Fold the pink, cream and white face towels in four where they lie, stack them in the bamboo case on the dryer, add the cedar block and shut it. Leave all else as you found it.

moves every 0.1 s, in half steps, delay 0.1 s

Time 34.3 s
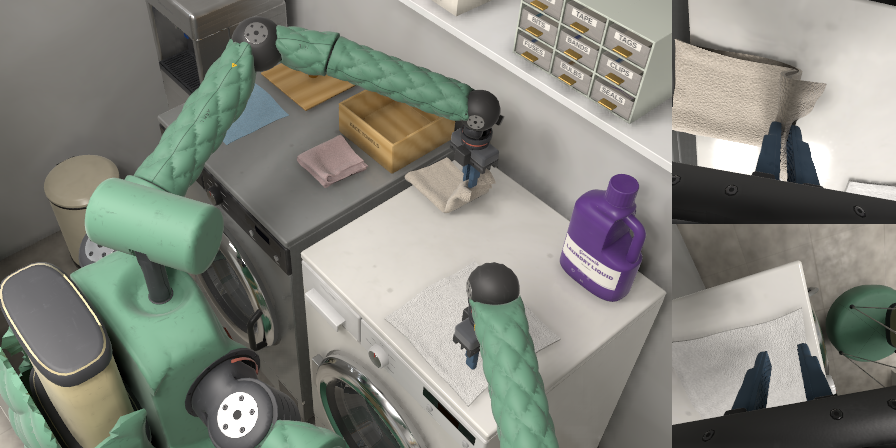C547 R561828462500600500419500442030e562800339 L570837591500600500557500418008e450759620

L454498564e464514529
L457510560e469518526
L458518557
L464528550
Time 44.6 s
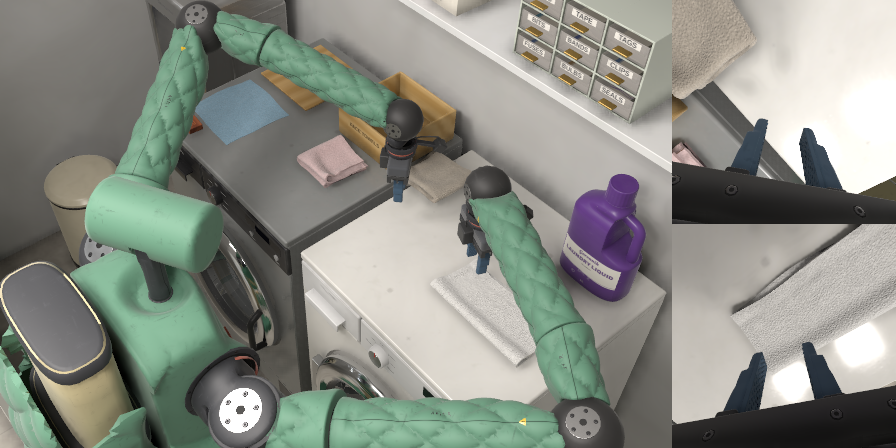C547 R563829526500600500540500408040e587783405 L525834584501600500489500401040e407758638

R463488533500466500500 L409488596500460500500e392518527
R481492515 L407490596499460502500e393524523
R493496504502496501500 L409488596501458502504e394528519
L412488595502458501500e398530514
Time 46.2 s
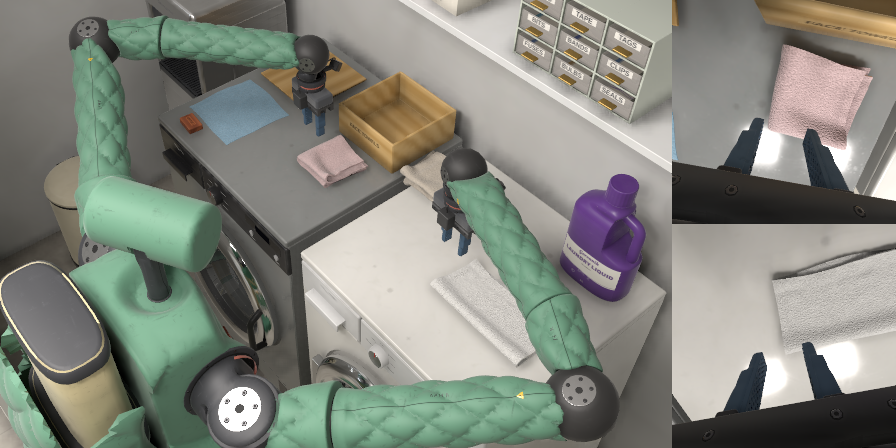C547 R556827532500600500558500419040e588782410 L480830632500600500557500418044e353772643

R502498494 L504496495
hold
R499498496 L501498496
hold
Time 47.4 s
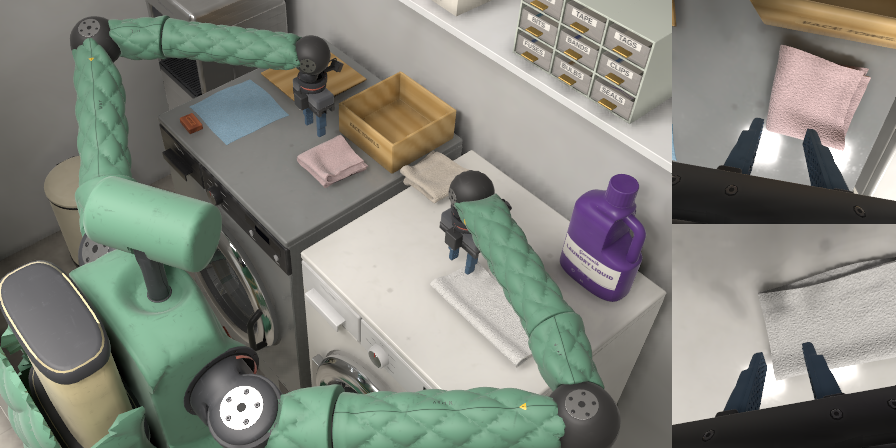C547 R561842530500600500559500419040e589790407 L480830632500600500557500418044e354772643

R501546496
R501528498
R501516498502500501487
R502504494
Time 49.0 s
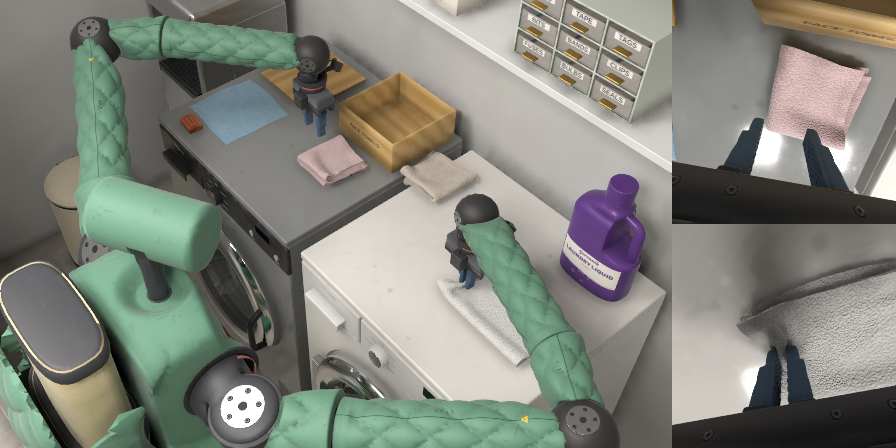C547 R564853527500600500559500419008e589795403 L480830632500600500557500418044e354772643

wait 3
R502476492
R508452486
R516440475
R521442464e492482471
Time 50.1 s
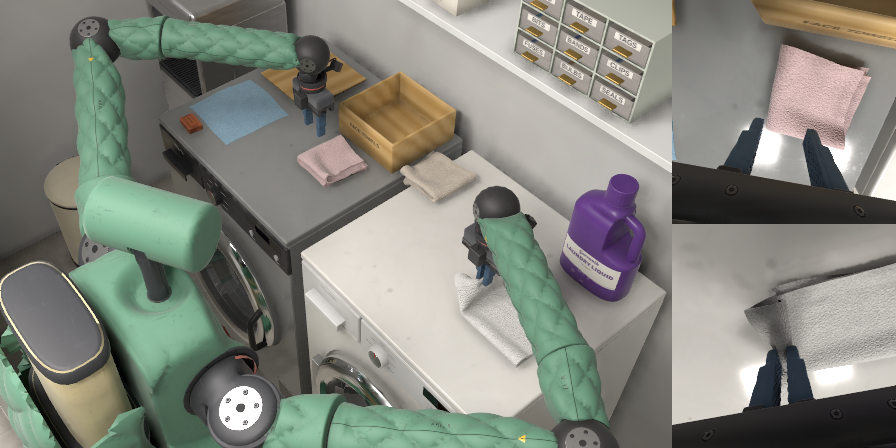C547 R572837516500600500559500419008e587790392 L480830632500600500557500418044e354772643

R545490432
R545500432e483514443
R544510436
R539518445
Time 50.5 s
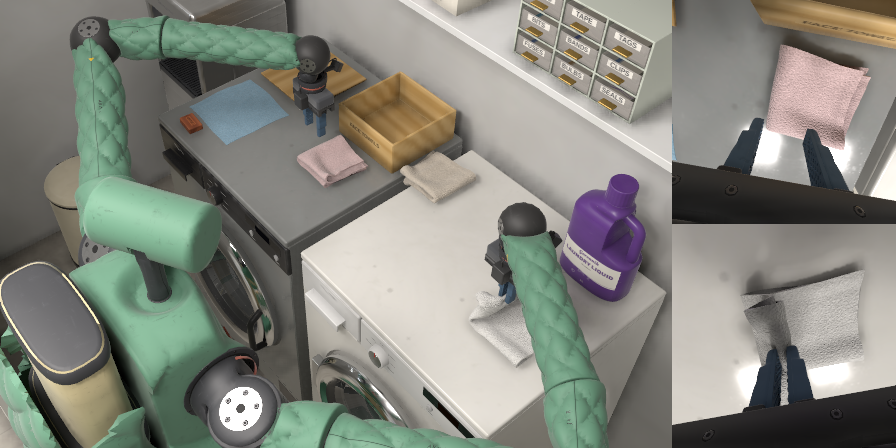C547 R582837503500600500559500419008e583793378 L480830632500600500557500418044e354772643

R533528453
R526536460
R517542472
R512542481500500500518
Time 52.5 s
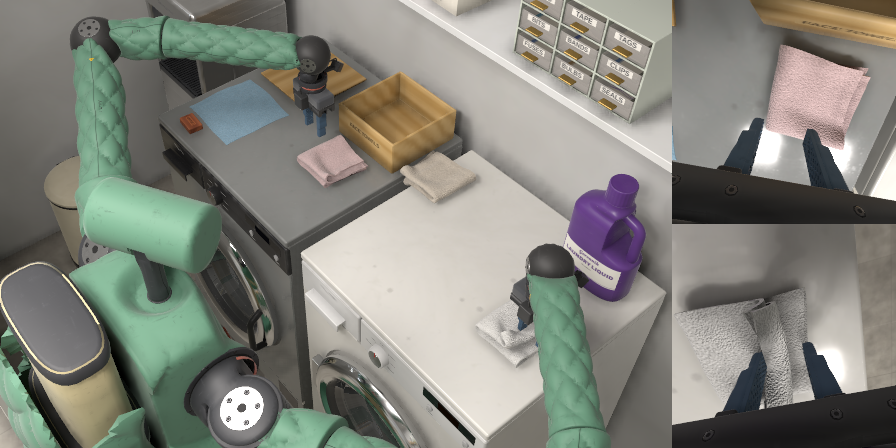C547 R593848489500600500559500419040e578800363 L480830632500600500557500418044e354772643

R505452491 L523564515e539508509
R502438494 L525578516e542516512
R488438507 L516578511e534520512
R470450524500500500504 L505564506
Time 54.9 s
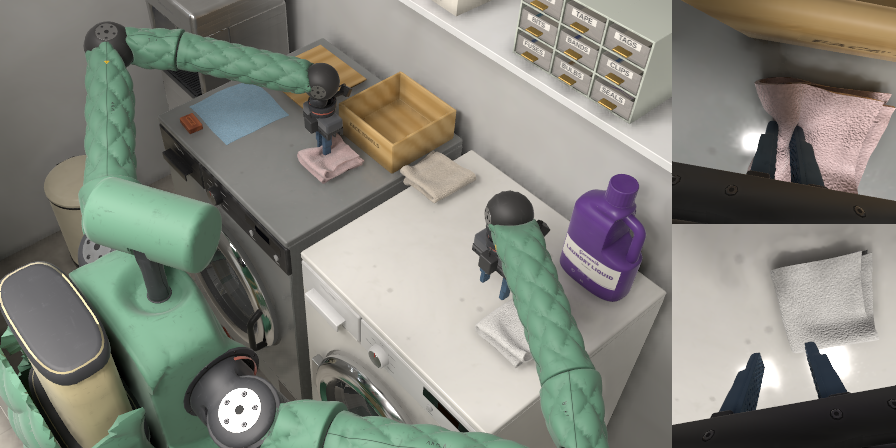C547 R574829505500600500559500419045e583789380 L485852636501600500556500417014e360777646

hold
L499490498
L500472494
L503444488e516476494
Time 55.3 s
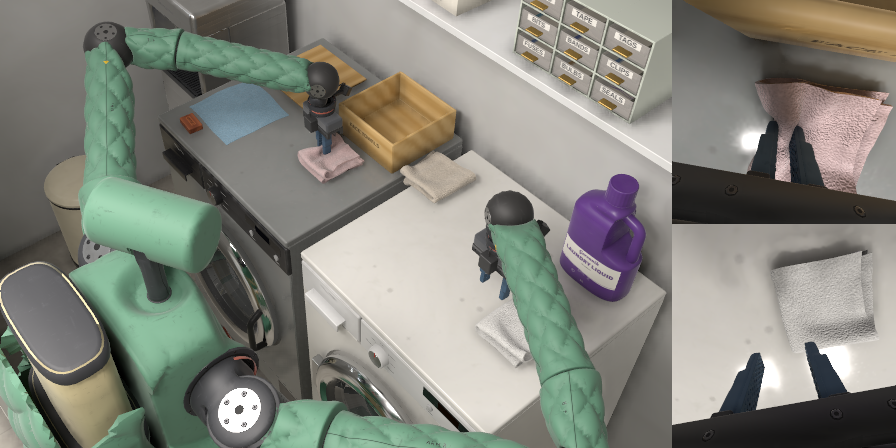C547 R574829506500600500559500419045e583790380 L485850636501600500556500417014e360777646

L506418485e515466492
L509396484e515460490
L515390486500498500500e524456488
L532394491e545454488
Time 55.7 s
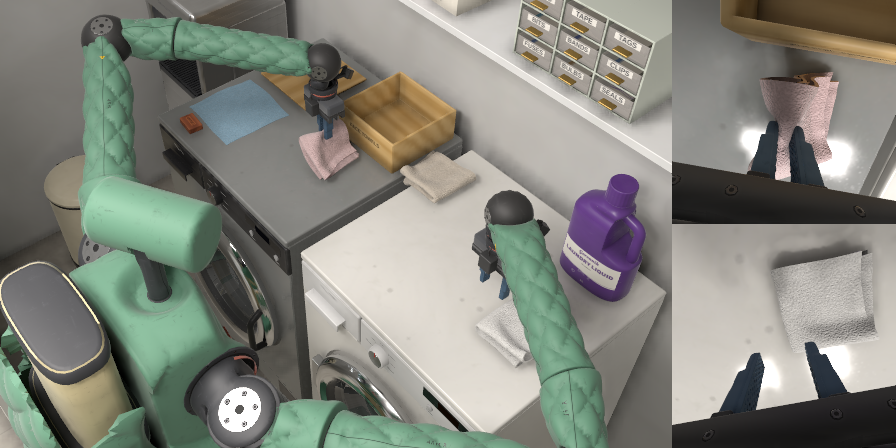C547 R574829505500600500559500419045e583789380 L487833633501600500556500417013e360771644

L553410497500496500500e565456490
L580432503500496500500e592458492
L602452507500496500500e612460489
L614470510500496500500e625468487
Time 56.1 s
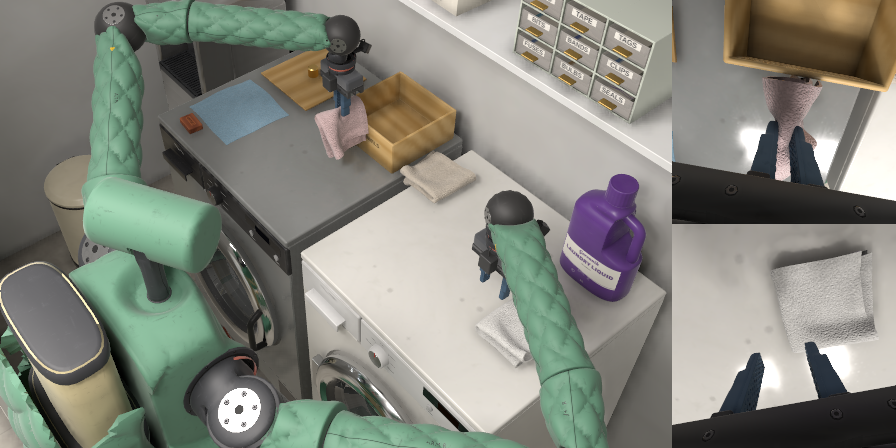C547 R574829505500600500559500419045e583789380 L500817633500600500558500419013e371762642

L620482510501496498500e629478486
L621490513501496498500e632488483
L619496512501496498500e633496481
R498498499 L606506515501496498500e618508481
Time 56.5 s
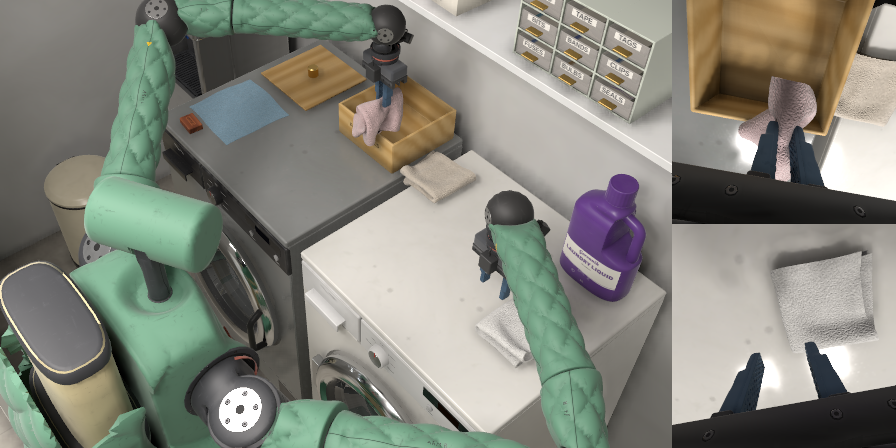C547 R574830505500600500559500419045e583789380 L525814636499600500560500420013e395756639

L591516518501496498500e605516483
L550538527e568528495
L513554535e531536509
L478566546e501540519
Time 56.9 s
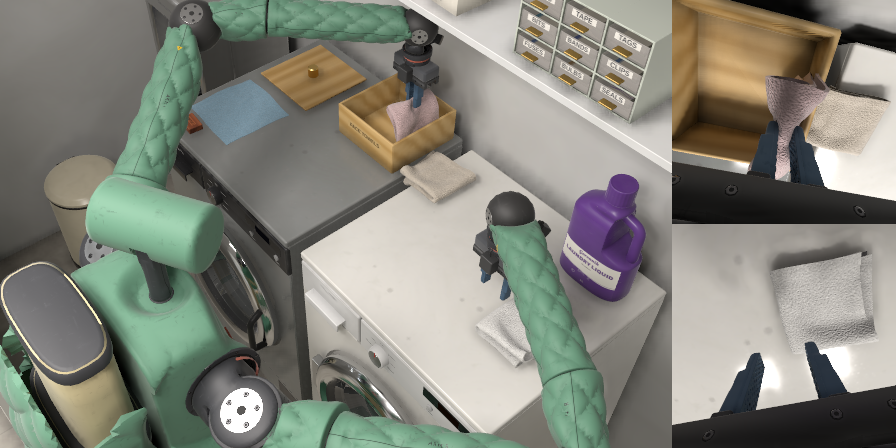C547 R574830505500600500559501419045e583789380 L541819641500600500561500421013e413757636

L464568550
L460566551
L461564547
L464560544e487538517
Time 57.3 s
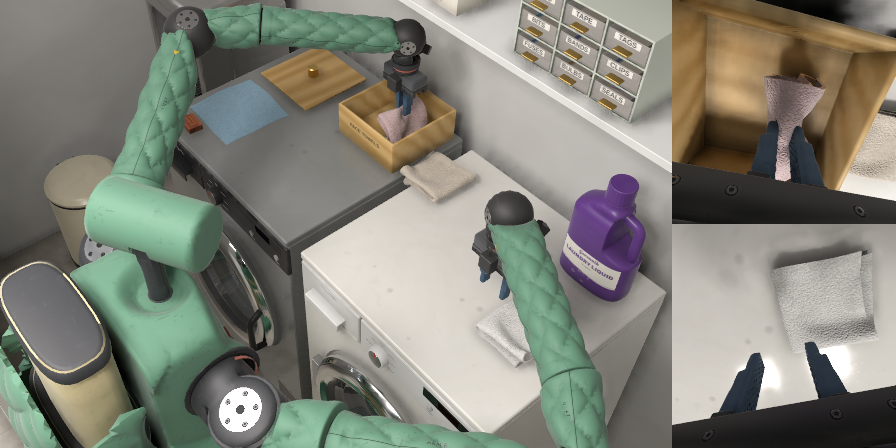C547 R574829505500600500559500419045e583789380 L535833651500600500561500421013e409764640

L468556537500498500500e492534514
L472548531e497530512
L478542527e502526509
L484530518
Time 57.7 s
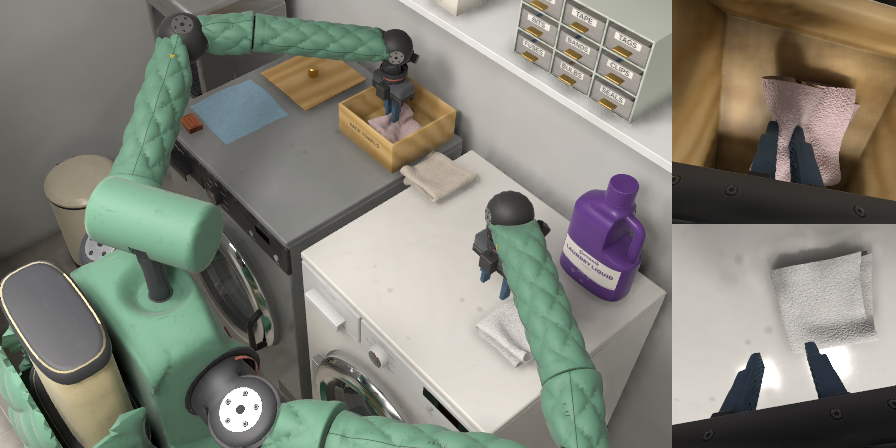C547 R574829505500600500559500419045e583789380 L529845658500600500562500421013e404770643

L488518511500500500513
L492506506
L494504505500500500527
L495500503
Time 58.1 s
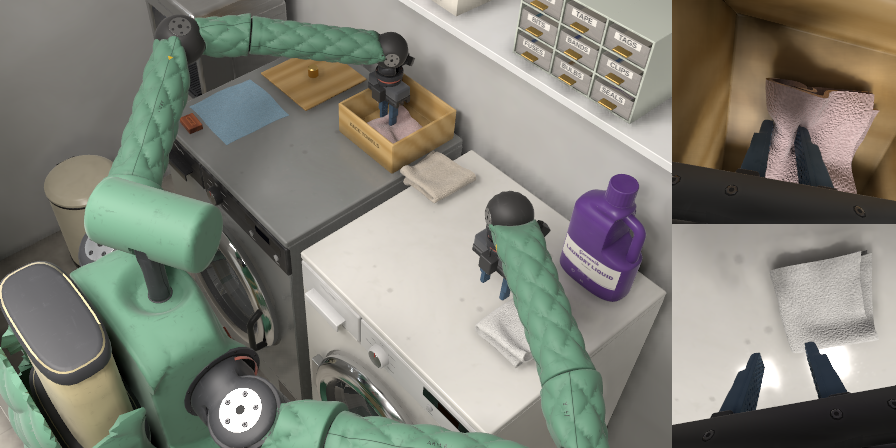C547 R574829505500600500559500419045e583789380 L527848661500600500562500421035e402772644

L498496501
hold
L498498499
hold
hold
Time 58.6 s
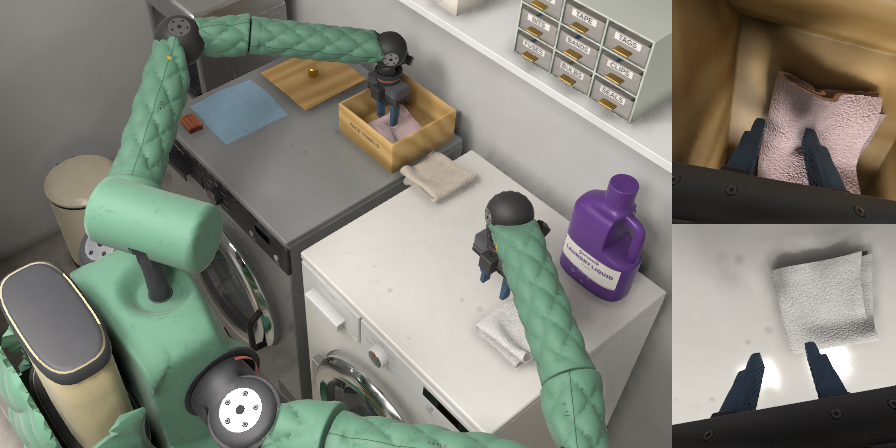C547 R574829505500600500559500419045e583789380 L526848661500600499562499421041e401773645

hold
L499484498
L499468496
L500442494
L500424492e516474488
L504412487e519468485
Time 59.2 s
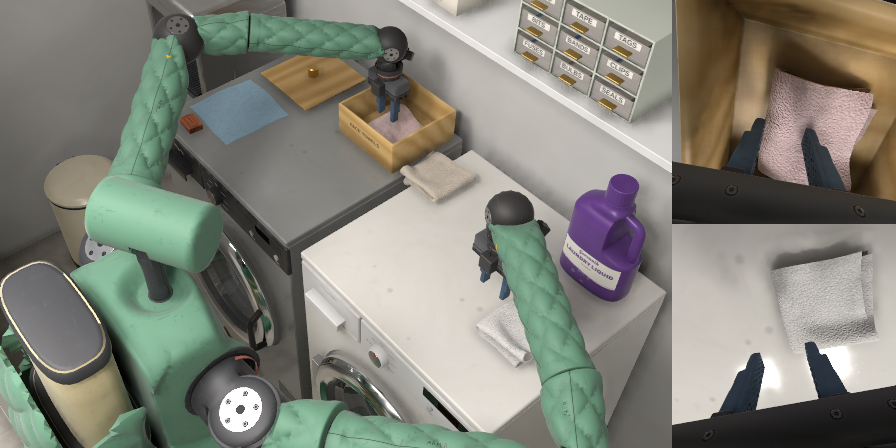C547 R574830506500600500559500419045e583789380 L527841661500600500562499421040e401769643

L509412478e525470485
L521426456e536474484
L534442433500502500500e547474481
L545464411e559478478
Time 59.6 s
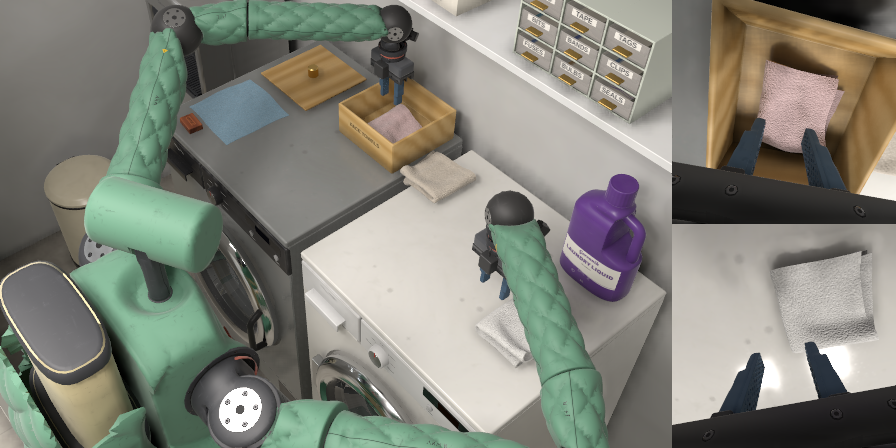C547 R574829505500600500559500419045e583789380 L529826656500600500562499421040e402763641

L551476396500504500503e566482476
L554486389e572486473
L554492387500502500500e577488473
L554496389500502500500e579492471
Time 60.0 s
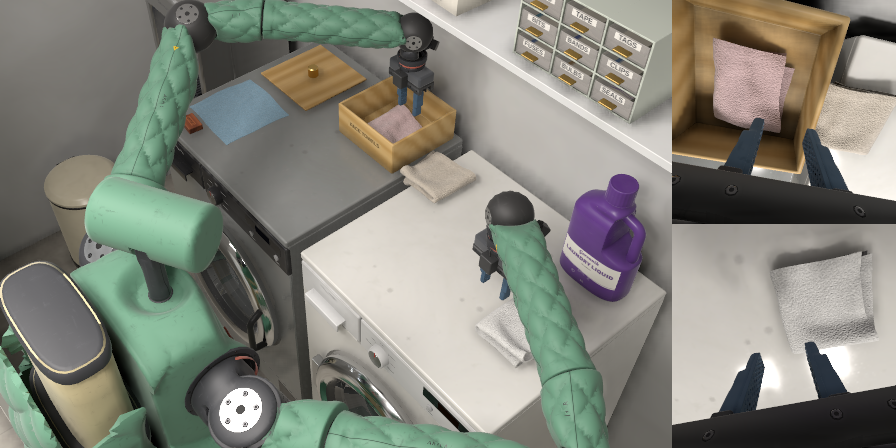C547 R574830505500600500559500419045e583789380 L540821636500600500560500420043e413757636

L556500389e582494468
L556508389501502498500e583498466
L551514396501504498500e581502465
L548526401e580508467
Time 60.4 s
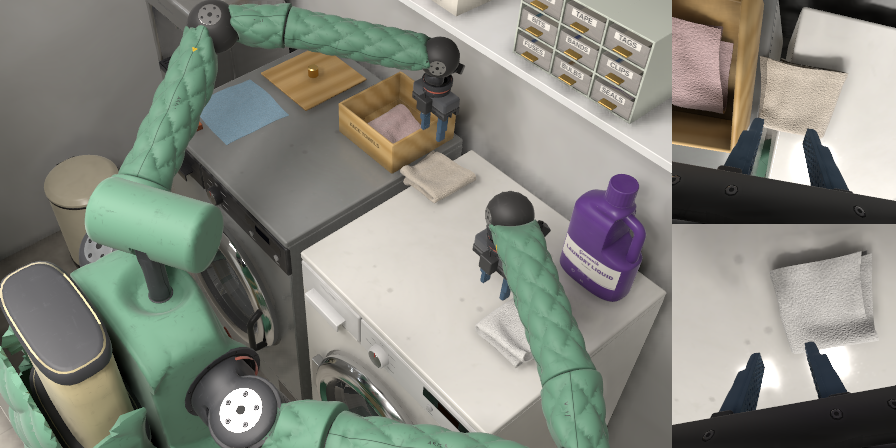C547 R574830505500600500559501419045e583789380 L552821613500600501559500419043e426754630

L543534410498502499500e576514470
L533532430
L519520456
L508508479
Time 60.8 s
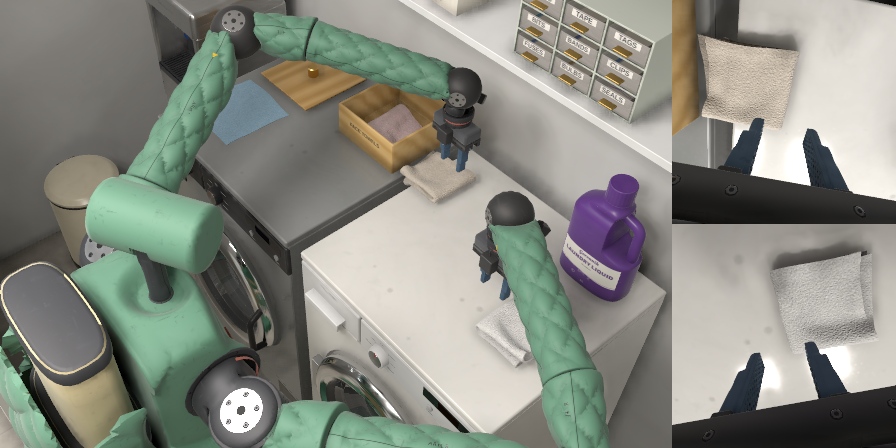C547 R574830505500600500559501419045e583789380 L562828595500600500557500418043e439754624

L500500492
hold
hold
L498496501
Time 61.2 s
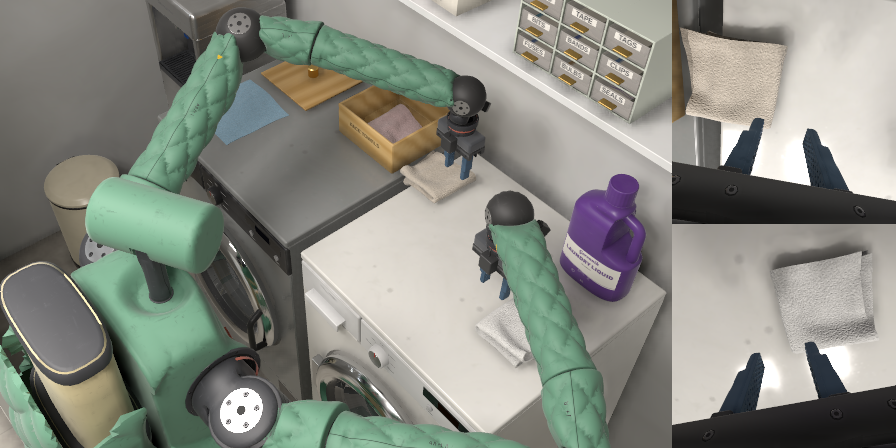C547 R574829505500600500559500419045e583789380 L563829592500600500557500418043e441755623

hold
L497496503
L494498505
hold
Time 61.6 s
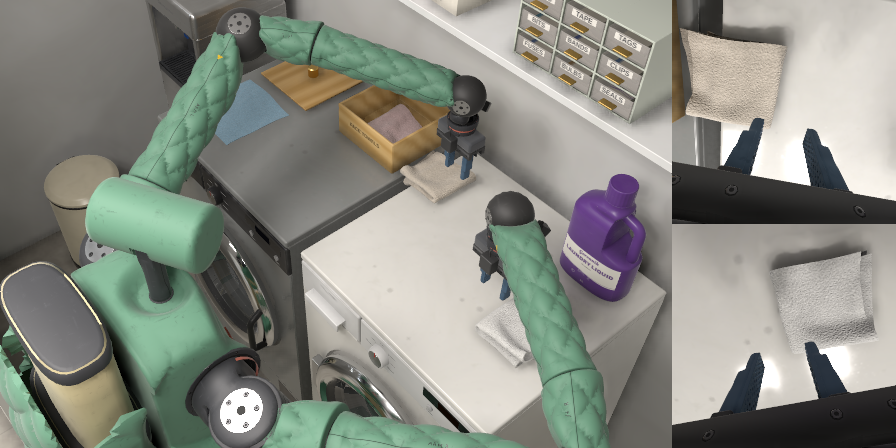C547 R574830505500600500559501419045e583789380 L563829592500600500557500418043e441755623

hold
hold
L499510512
L497526526500498500500
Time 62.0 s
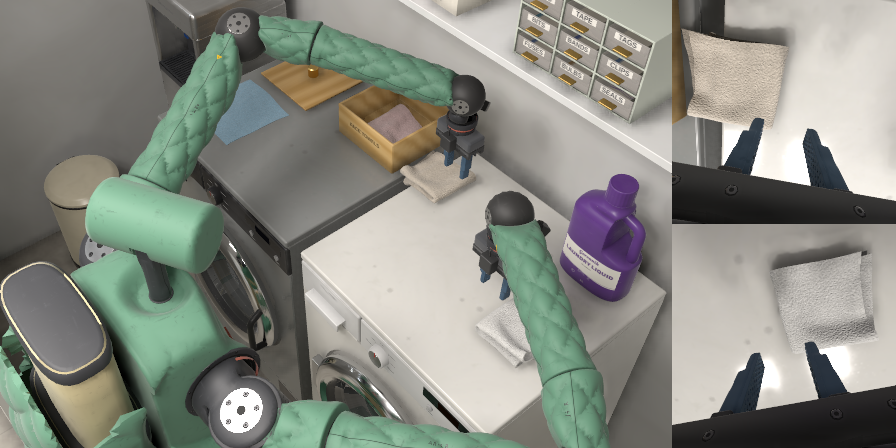C547 R574830505500600500559501419045e583789380 L563830593500600500557500418043e441755624

L496546543500494500500e512532510
L495558551500494500500e511536512
L496562543500494500500
L497558526
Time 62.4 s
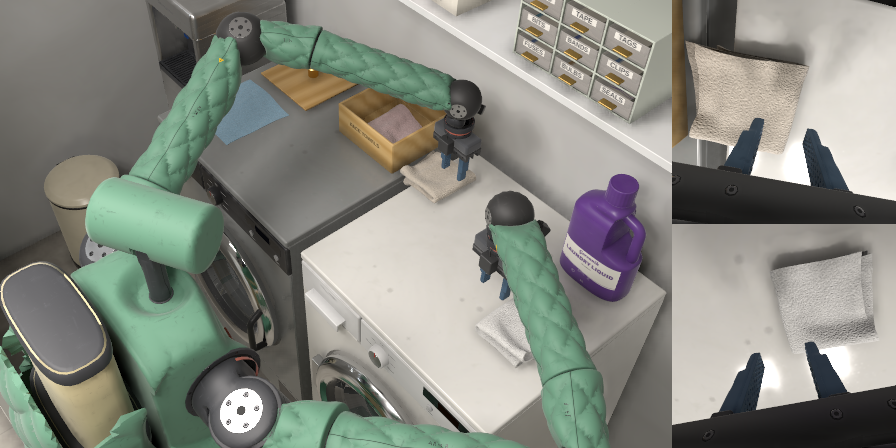C547 R574830505500600500559500419045e583789380 L563842602500600500561500420043e440761627

L497552512
L498542506
L498528501e521520498
L498514499500500500490
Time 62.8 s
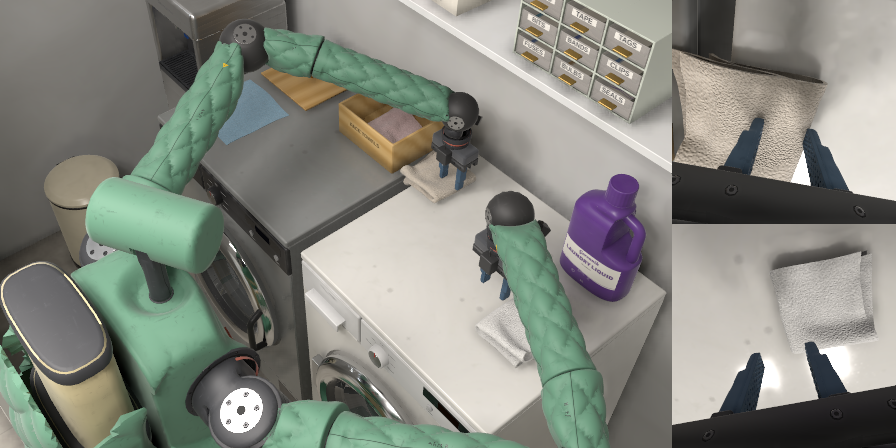C547 R574830505500600500559501419045e583789380 L563851604500600500561500421043e441766629

L499504498500500500490
L499504498500500500490
L499502498500500500490
L499500498500500500490
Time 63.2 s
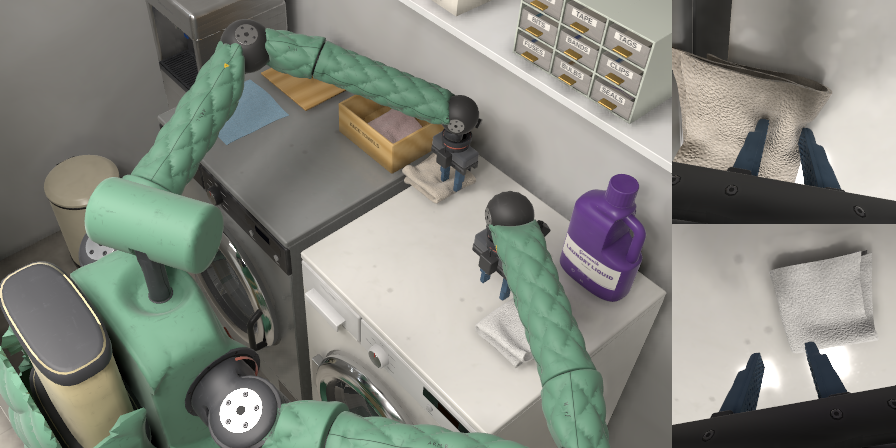C547 R574830505500600500559500419045e583789380 L563852604500600500561500421034e442765628

L499500498500500500490
L499500498499500498490
L499502498499500498490
L498502499498500499490
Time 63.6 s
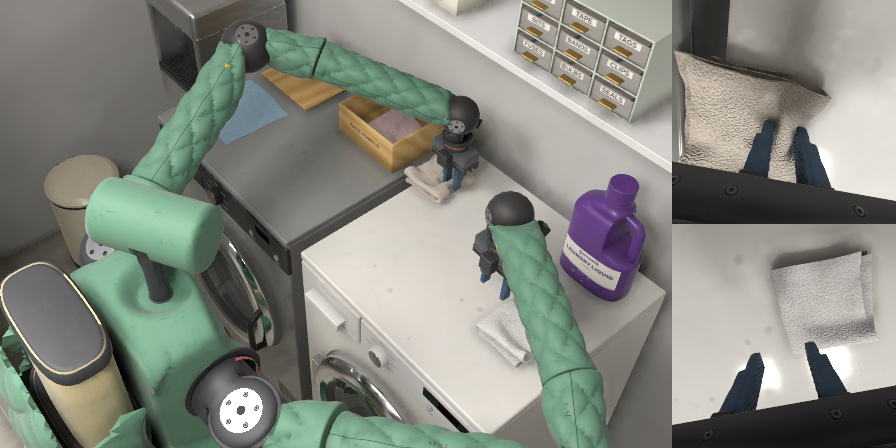C547 R574830505500600500559501419045e583789380 L563852603500600500561500421019e442765628

L499502498500500500491
L498502499500500500492
L498502499500500500492
L498502499498500499492
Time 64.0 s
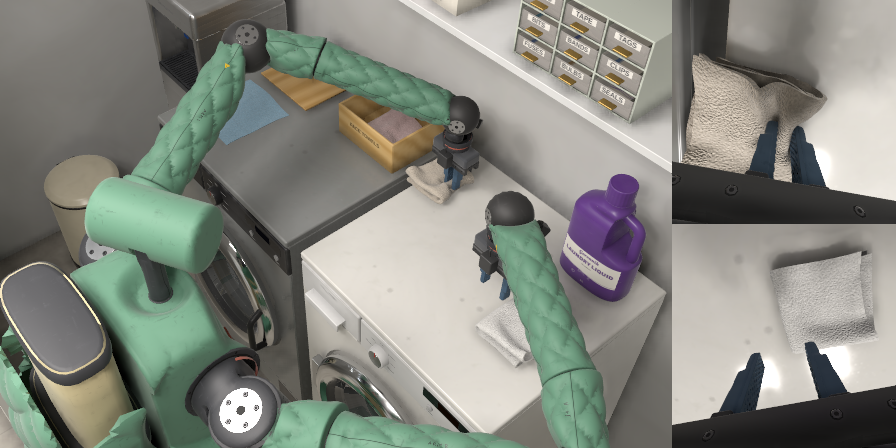C547 R574830505500600500559501419045e583789380 L563852603500600501561501421015e442765628

hold
hold
hold
L495488503
L492472506
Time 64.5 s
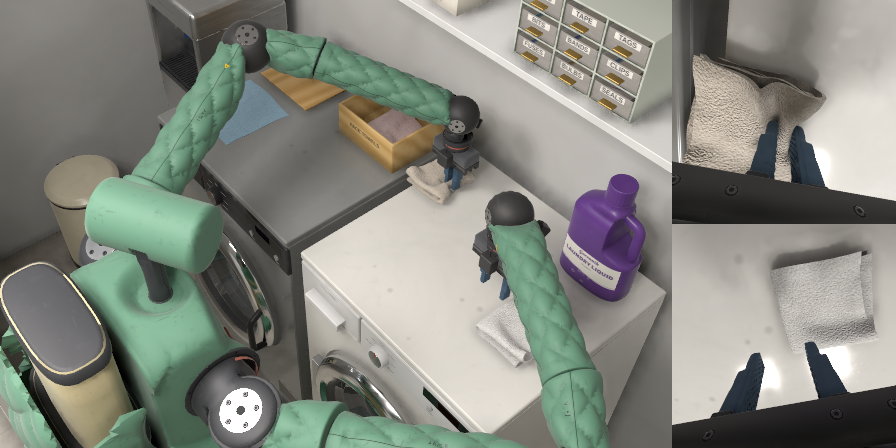C547 R574830505500600500559500419045e583789380 L564852603500600500561500421014e442765628

L488448511
L482426518e488478497
L477404529e480470496
L470398539e473472500
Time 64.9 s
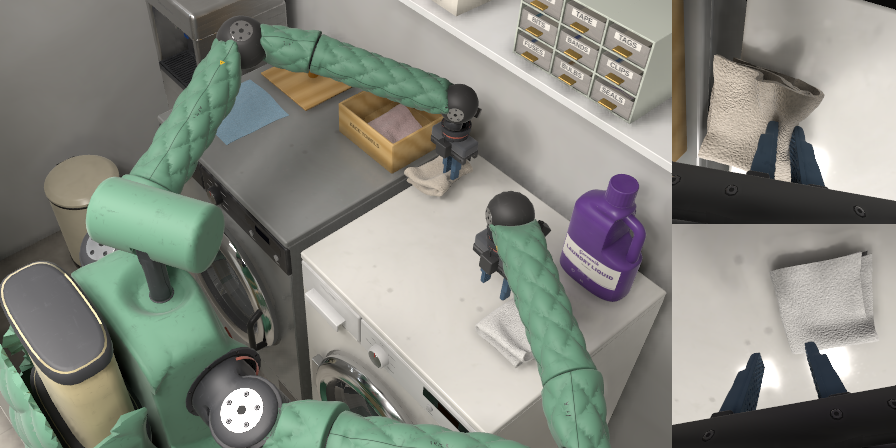C547 R574830505500600500559500419045e583789380 L562843605500600500561500421014e439762628

L464404552e467480505
L459414563e464484508
L450428577e458494515
L444444586e455502520
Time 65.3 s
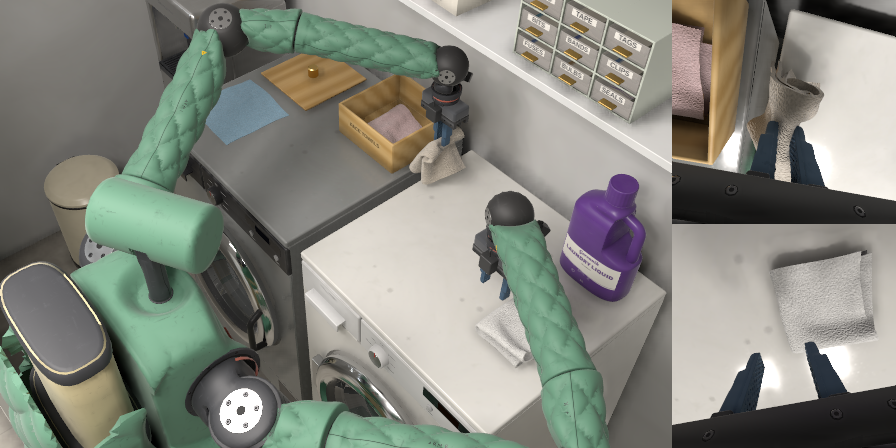C547 R574830505500600500559501419045e583789380 L555823615501600500561499421014e429755630

L439462593e454508522
L436472598e454512522
L435482600e453520524
L436490598e458522523
